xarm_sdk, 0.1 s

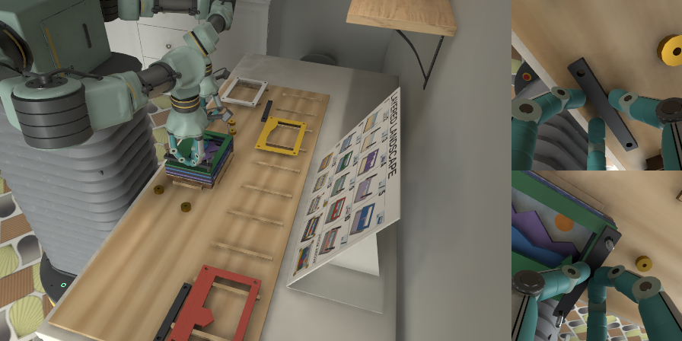R 445 -106 917, 0 0 -100, -1 -100 0, 3, tips 0 -16 146, 5 3 146, -5 3 146. L 360 179 846, 0 0 -100, 100 -2 0, 27, tips 0 22 146, 18 -10 146, -18 -11 147. Base. Camera 770 -735 1499, -19 73 -66, 96 28 3
right.set_servo_cartesian([444.8, -106.1, 917.5, 179.9, 0.2, -0.4])
right.set_gripper_position(15)
right.move_thumb(0.0, -16.0, 146.1)
right.move_index(4.7, 3.3, 146.3)
right.move_middle(-5.1, 3.3, 146.0)
left.set_servo_cartesian([360.0, 179.5, 846.1, 179.9, 0.2, 88.8])
left.set_gripper_position(159)
left.move_thumb(0.0, 21.6, 146.2)
left.move_index(18.2, -10.4, 146.2)
left.move_middle(-18.5, -10.8, 146.7)
base.move(0.0, 0.0, 0.0)

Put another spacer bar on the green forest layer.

right.set_servo_cartesian([445.1, -106.3, 903.7, 179.9, 0.2, -0.4])
right.set_gripper_position(164)
right.move_thumb(0.0, 8.9, 131.1)
right.move_index(-25.3, -14.8, 118.3)
right.move_middle(23.9, -13.7, 119.0)
left.set_servo_cartesian([360.5, 179.8, 845.2, 179.9, 0.2, 88.8])
left.set_gripper_position(112)
left.move_thumb(0.0, 17.6, 146.2)
left.move_index(14.7, -8.7, 146.3)
left.move_middle(-14.5, -7.7, 146.7)
base.move(0.0, -0.1, 0.0)
